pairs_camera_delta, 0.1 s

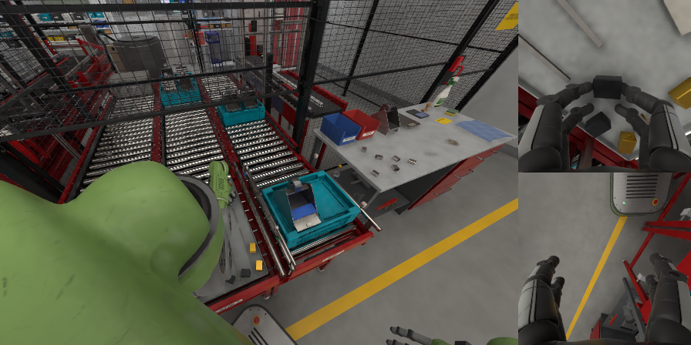R 434 502 454, 0 70 72, -73 -49 47, 126, tips 18 -74 147, 18 74 147, -18 74 147, -18 -74 147. L -189 161 989, 0 70 72, -92 -28 28, 34, tips 19 26 146, 18 -25 146, -18 -24 146, -18 24 145. Base. Head 43 46. Camera 847, 0 -70 -72

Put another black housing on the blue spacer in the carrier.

R: position x=+0 y=+0 z=+0 | L: position x=+0 y=+0 z=+0 grip=+3 thumb thumb_x=+0 thumb_y=+3 thumb_z=+1 index index_x=+0 index_y=-2 index_z=+1 middle middle_x=+0 middle_y=+3 middle_z=+1 ring ring_x=+0 ring_y=-3 ring_z=+1 | base forward=+0 left=+0 turn_left=+0.0
